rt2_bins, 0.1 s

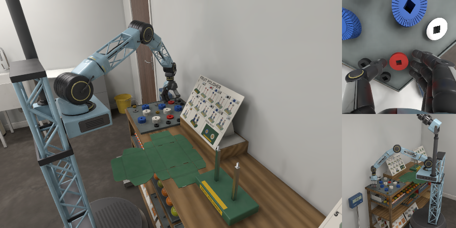R 806 316 32, -1 0 -100, -39 92 0, 63, tips 0 -45 176, 30 42 178, 0 41 178, -30 41 178. Base. Camera -86 -1053 740, 48 75 -45, 83 -56 -5

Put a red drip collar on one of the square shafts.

0 128 128 128 128 128 128 171 128 131 128 128 126 128 128 125 128 128 125 128 128 128 128
